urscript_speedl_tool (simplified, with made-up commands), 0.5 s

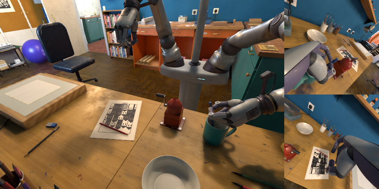R -57 160 595, 0 100 0, -46 0 -89, 5, tips 17 32 113, 25 71 114, 5 36 99, -11 31 88. L 230 352 408, -62 41 67, 68 -16 72, 0, tips 17 -41 113, 24 -58 115, 5 -32 79, -11 -28 70. Camera 1240, -3 55 83, 100 5 0

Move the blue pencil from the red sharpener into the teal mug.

right: speedl(in_tool([-0.050, 0.125, 0.172, 0.03, -0.01, 0.06]), a=5)
right: rq_move(240)
right: set_thumb([0.000, 0.000, 0.000])
right: set_index([0.000, 0.000, 0.000])
right: set_middle([0.000, 0.000, 0.000])
right: set_ring([0.000, 0.000, 0.000])
left: speedl(in_tool([0.098, 0.052, -0.088, 0.16, -0.59, -0.07]), a=5)
left: rq_move(255)
left: set_thumb([0.000, 0.018, 0.004])
left: set_index([0.001, -0.020, 0.001])
left: set_middle([0.000, -0.001, 0.011])
left: set_ring([0.000, -0.001, 0.010])
